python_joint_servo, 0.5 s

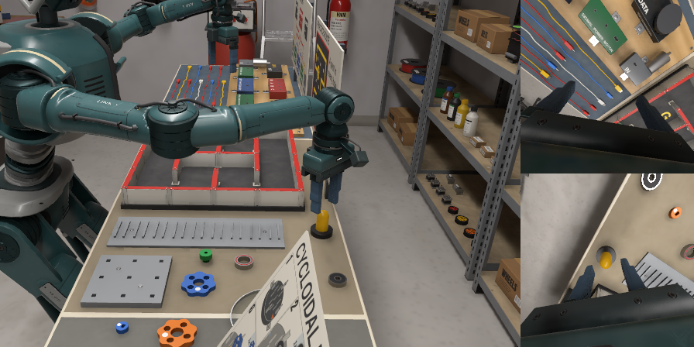R joints 88 24 -82 46 -96 93 -113, 628 -243 930, 0 0 -100, -71 -70 -1, 48. L joints 100 81 -81 103 -84 109 -122, 386 438 1037, 0 0 -100, 57 -82 0, 110. Torso joints 357. Base. Camera 463 -1153 1448, 3 89 -45, 100 -2 3
right.servo_j([1.528, 0.417, -1.433, 0.802, -1.679, 1.625, -1.971])
right.gripper.move(0.048)
left.servo_j([1.750, 1.407, -1.408, 1.794, -1.464, 1.897, -2.122])
left.gripper.move(0.110)
torso.move(0.357)
base.move(0.000, 0.000, 0.000)

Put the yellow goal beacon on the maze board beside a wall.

right.servo_j([1.464, 0.402, -1.447, 0.793, -1.696, 1.554, -1.965])
